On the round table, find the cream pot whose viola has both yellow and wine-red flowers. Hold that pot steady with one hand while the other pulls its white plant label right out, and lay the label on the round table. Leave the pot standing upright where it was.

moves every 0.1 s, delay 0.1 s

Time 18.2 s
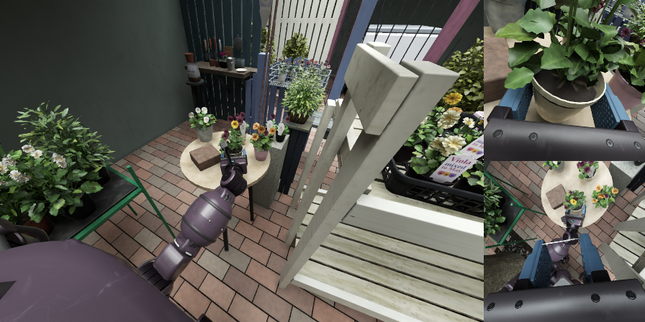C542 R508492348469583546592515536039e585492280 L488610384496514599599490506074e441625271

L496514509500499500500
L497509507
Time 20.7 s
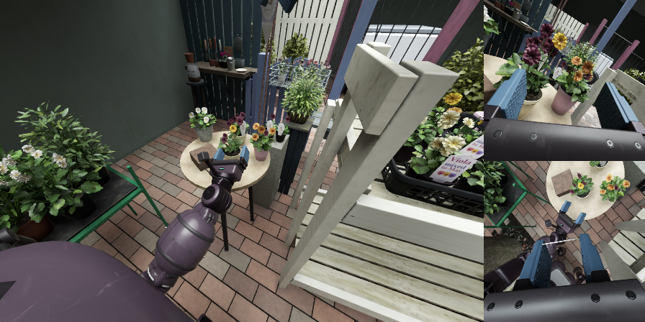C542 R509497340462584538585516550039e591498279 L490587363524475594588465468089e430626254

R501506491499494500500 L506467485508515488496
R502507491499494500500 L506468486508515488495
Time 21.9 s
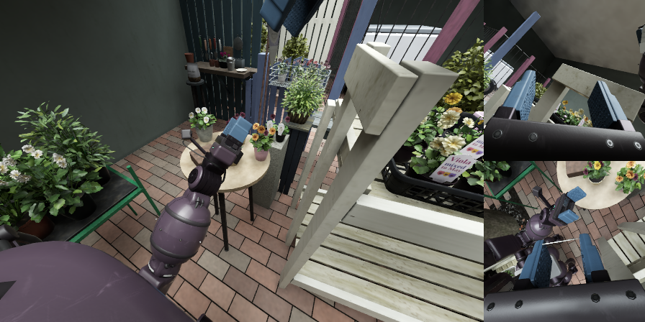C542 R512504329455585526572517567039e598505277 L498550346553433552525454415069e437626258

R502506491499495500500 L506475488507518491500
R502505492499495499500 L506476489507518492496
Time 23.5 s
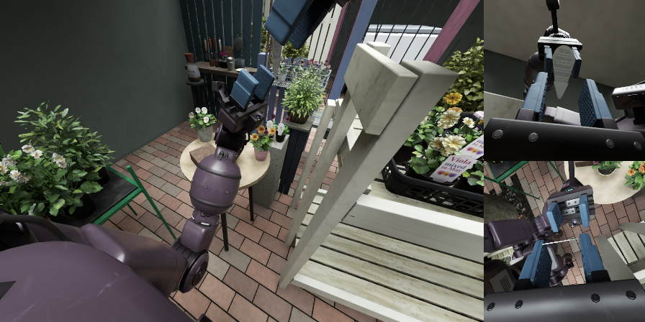C542 R513507324453586521565517574039e600508277 L505519330535410473435497424042e462619284

hold
L505493497499500501496
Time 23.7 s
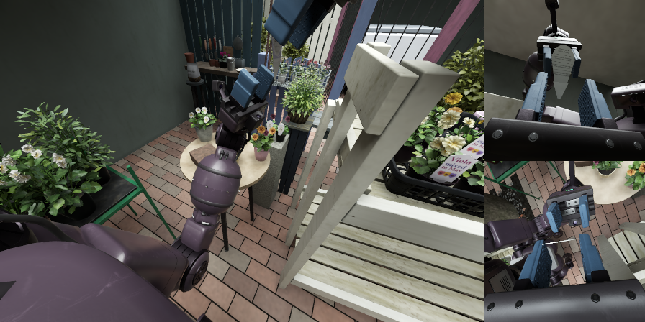C542 R513507324453586521565518574039e600508277 L505519330535410473435498424042e462619285

L509487495
L510484493499500501496
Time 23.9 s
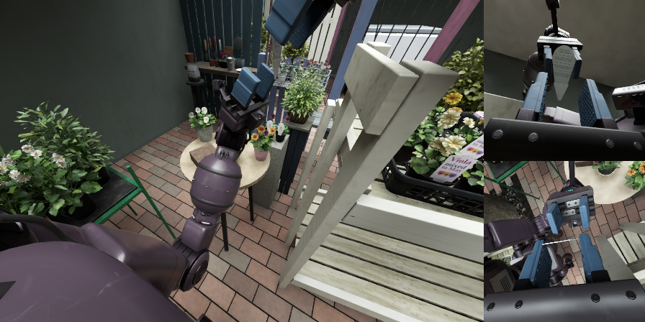C542 R513507324453586521565517574039e600508277 L507517329535410474435497424038e463618286

L508488495499500500496
L505490496
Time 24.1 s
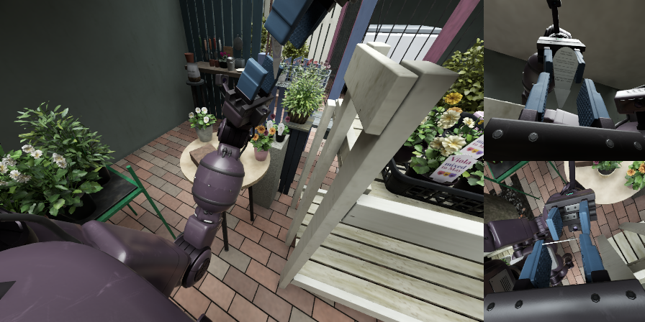C542 R513507324453586521565517574039e600508277 L508515328536410474435496424038e463618286

L504493498
L502496498
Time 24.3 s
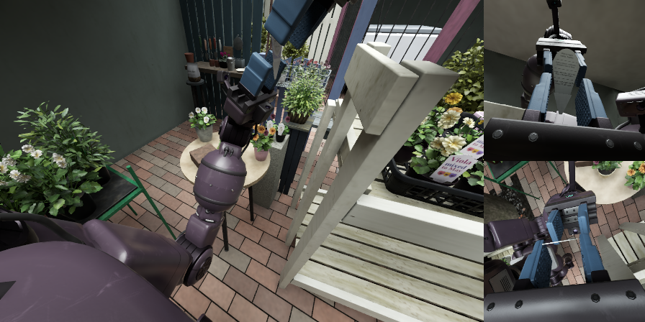C542 R513507324453586521565518574039e600508277 L509513327535410474435496424034e465617287

hold
hold
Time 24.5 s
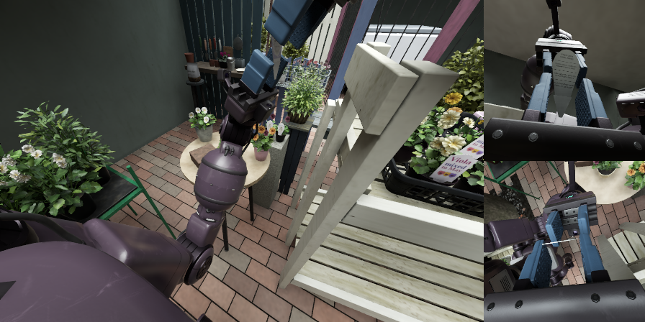C542 R513507324453586521565518574039e600508277 L510512327535410474435496424034e465617288

L500500501500500500496
hold
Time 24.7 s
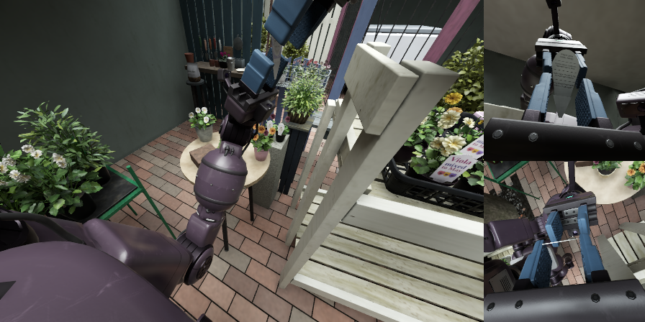C542 R513507324453586521565518574039e600508277 L510512327535410474435496424030e465617288

L500500500500500500496
hold
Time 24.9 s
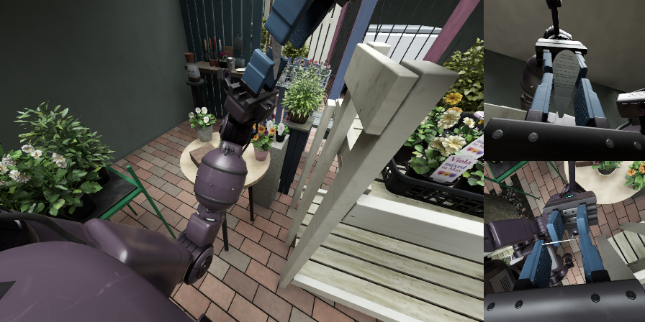C542 R513507324453586521565517574039e600508277 L510512327535410474435496424026e465617288

L500500500500500500496
hold
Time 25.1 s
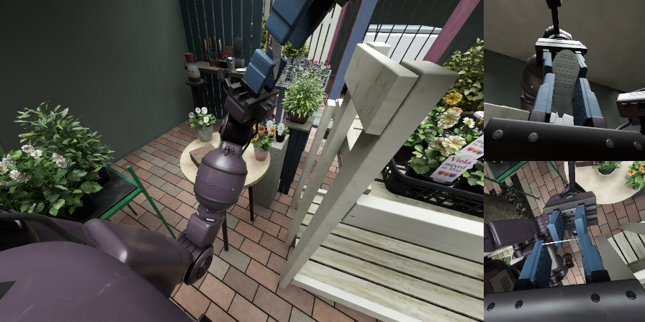C542 R513507324453586521565518574039e600508277 L510512327535410474435496424024e465617288

L500500500500500500496
hold
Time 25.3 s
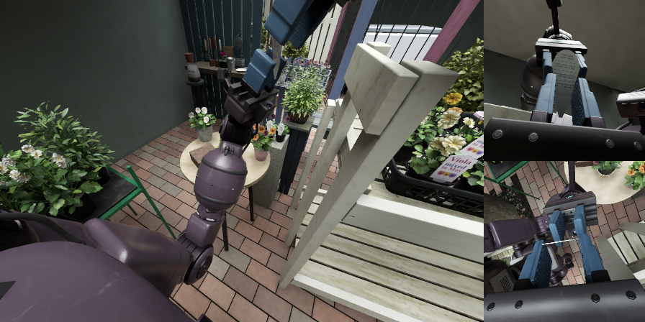C542 R513507324453586521565517574039e600508277 L510512327535410474435496424023e465617288

L500500500500500500496
L500500500500500500505
hold
hold
R500500500500500500527
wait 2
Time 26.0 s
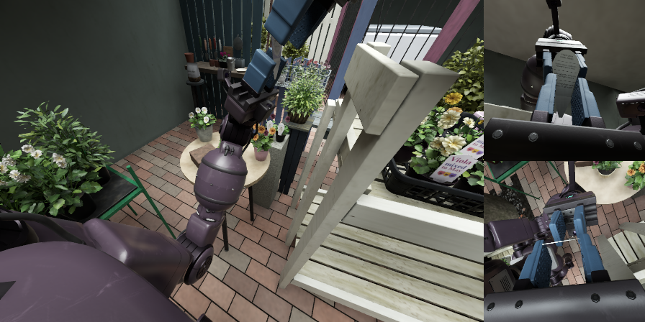C542 R513507324453586521565517574039e600508277 L510512327535410474435496424023e465617288

hold
hold
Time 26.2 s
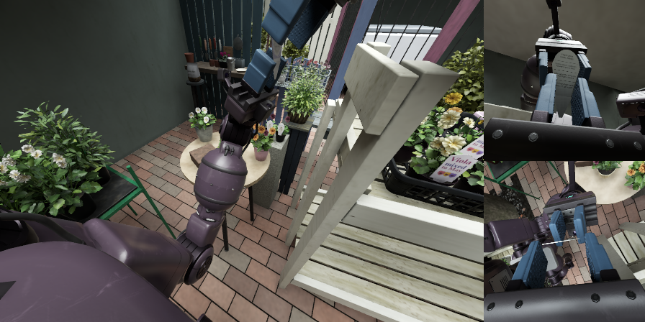C542 R513507324453586521565517574058e600508277 L510512327535410474435496424023e465617288

hold
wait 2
R502496499
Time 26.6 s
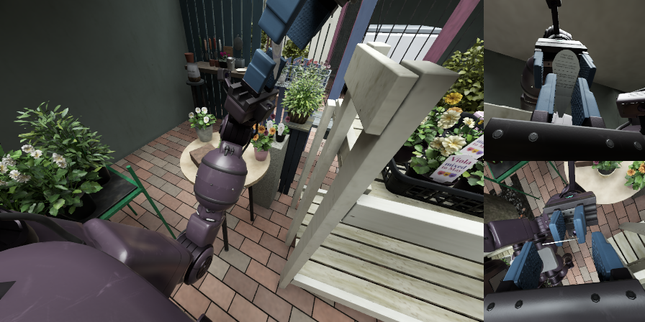C542 R513507324453586521565517574066e600508277 L510512327535410474435496424023e465617288

R506489497
R511479495 L500502500501499502500
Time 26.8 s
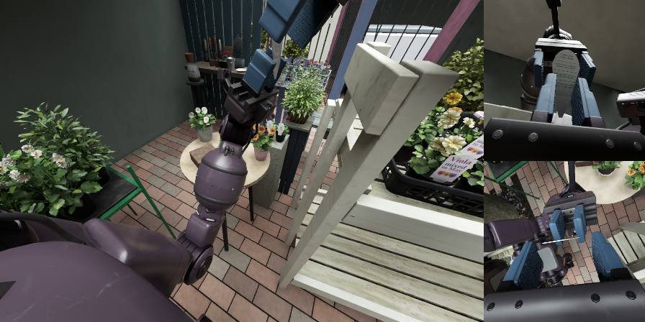C542 R513506324453586521565518574066e600508277 L510512327535410474435496424023e465617288

R516470492 L500505501501498504500
R517468492 L500510503502497506500
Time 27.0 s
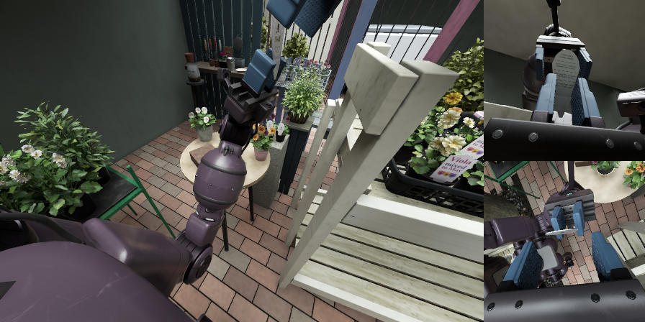C542 R515502323453586521565517574066e601507276 L510513327537411474435496424023e464617288

R515473493 L500515504503496509500
R509483496 L500521506505494513500
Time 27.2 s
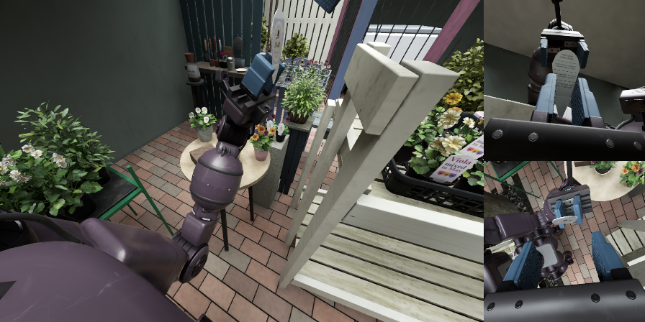C542 R520494321453586521565517574066e603502273 L510516328543414473438493422023e459618289

R504492499 L499528508506493516500
L499532510507493517500
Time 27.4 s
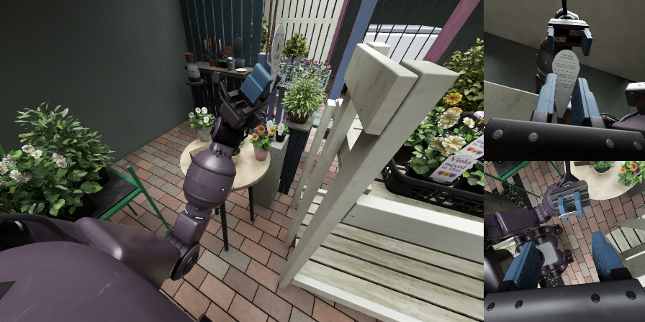C542 R521492320453586521565517574066e603501273 L510519329551418473442491419023e455618290

L499534511506493518500
L498535512506493518500
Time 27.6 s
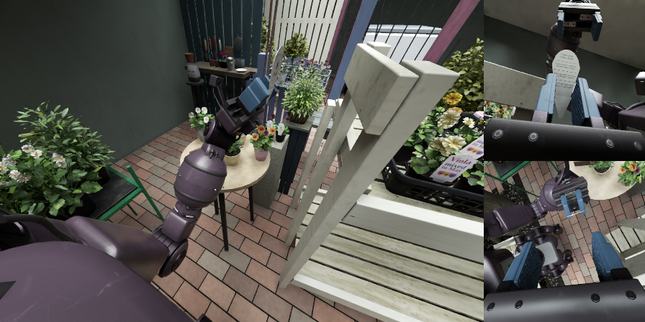C542 R521492320453586521565517574066e603501273 L510526331561426472447488416023e447618291

L496536512506493519500
L496538513506493519500
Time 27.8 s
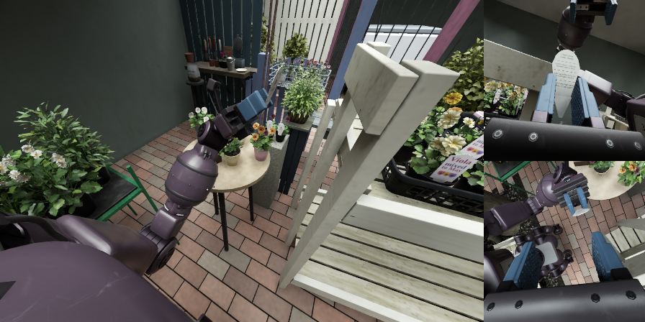C542 R521492320453586521565517574066e603501273 L509535334574438473454484413023e433617293

L496539514506493519500e463492503
L495540515506494519500e466492502
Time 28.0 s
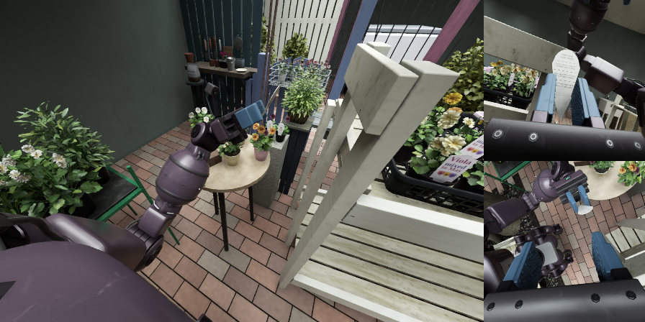C542 R521492320453586521565517574066e603501273 L508541336581447474459482411023e429616294

L494539515506494519500
L493540516506493519500
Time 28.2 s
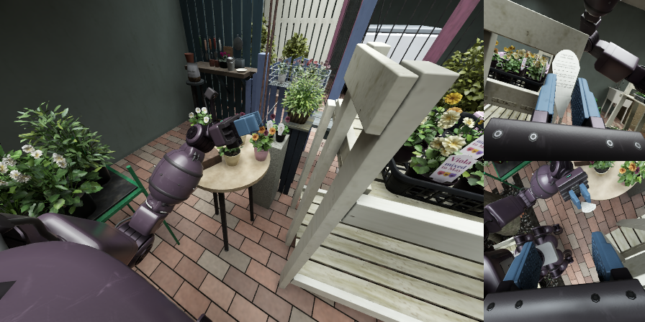C542 R521492320453586521565517574066e603501273 L507551340589462476467481408023e419614294

L493541516506493519500
L492542516505493519500
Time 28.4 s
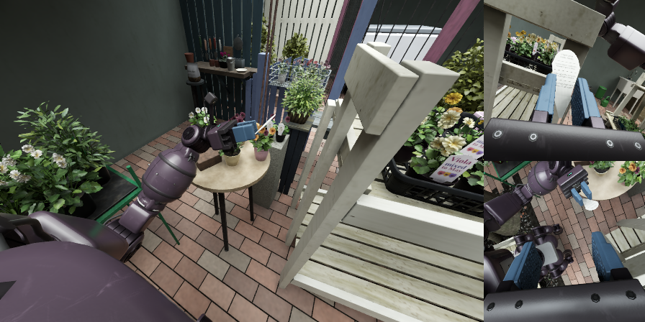C542 R521492320453586521565517574066e603501273 L506557342593472478472481406023e416613294

L491542516505493519500
L490543515505493519500
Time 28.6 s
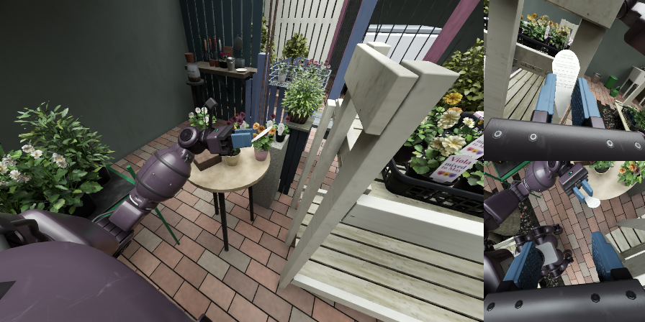C542 R521492320453586521565517574066e603501273 L503567346598488483481481404023e406609295

L490543515505494519500
L489544515504493519500
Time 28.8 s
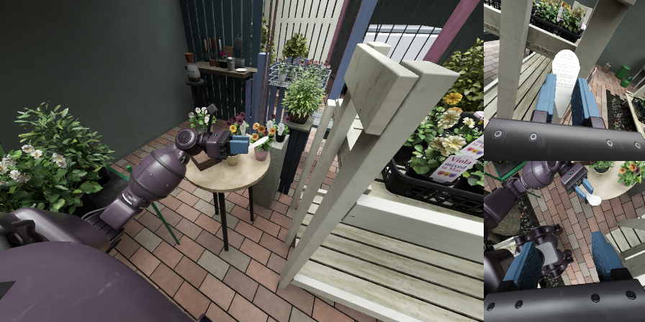C542 R521492320453586521565517574066e603501273 L502574348599498486486482403023e404607295

L489544515505493519500
L488544514505493519500
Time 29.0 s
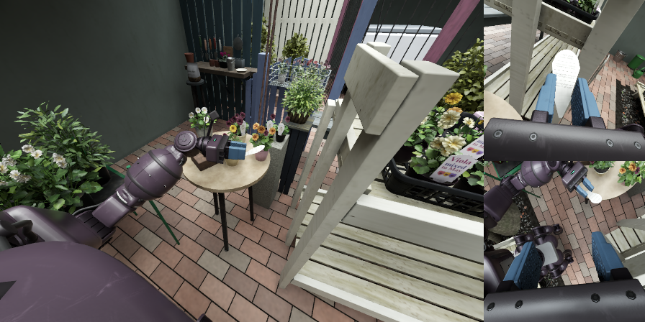C542 R521492320453586521565517574066e603501273 L499584352599515492495484401023e397603296

L487544514505493519500
L486545514504493519500e485489501
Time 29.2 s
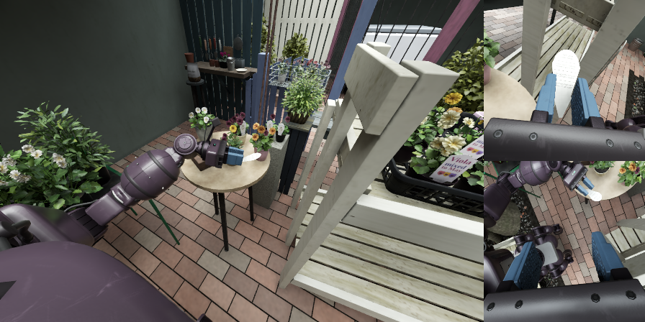C542 R521492320453586521565517574066e603501273 L497593355596527498501487401023e393600296

L485545513504492519500
L485543512504493518500
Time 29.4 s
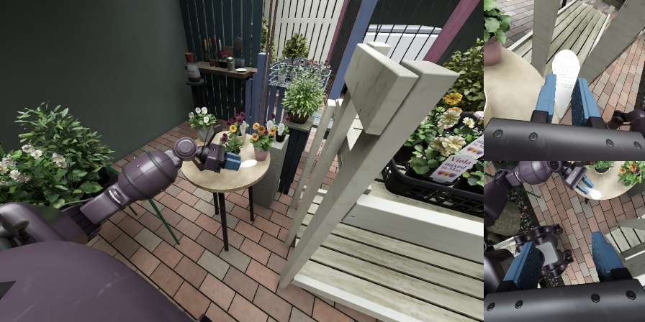C542 R521492320453586521565517574066e603501273 L494600357593537502506489401023e392599296

L486539509504494516500
L487534507503495514500
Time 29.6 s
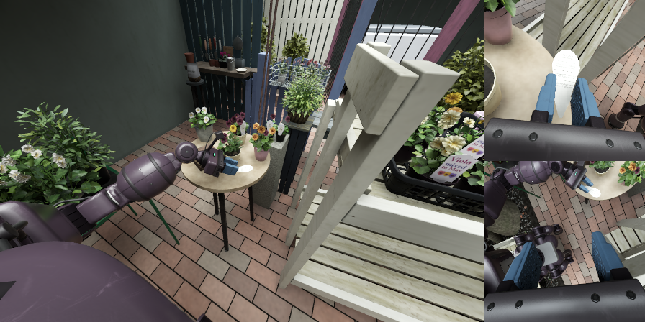C542 R521492320453586521565517574066e603501273 L491610359586550508513494401023e389596296

L488530505503495512500
L490524504502496509500
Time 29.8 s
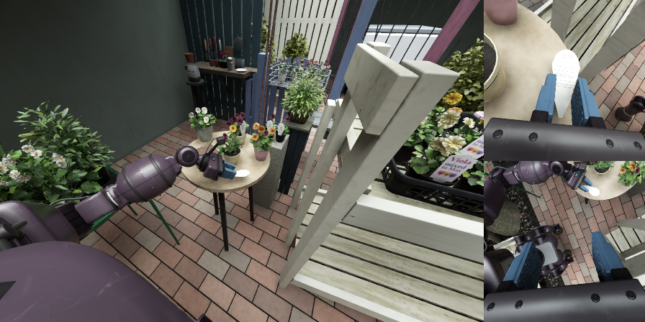C542 R521492320453586521565517574066e603501273 L488616360582557512517497401023e388596296

L493518503502497506500
L496511502501498504500
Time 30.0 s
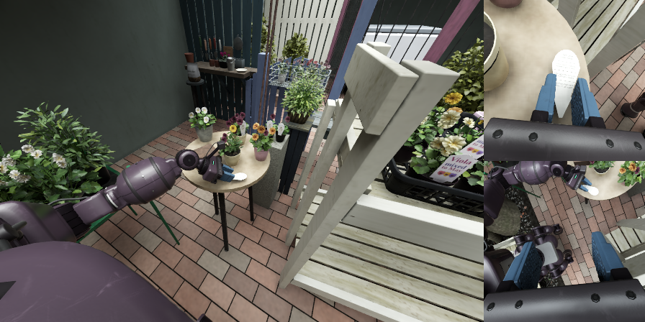C542 R521492320453586521565517574066e603501273 L487620361579559514519499402023e387596296

L498506501
hold
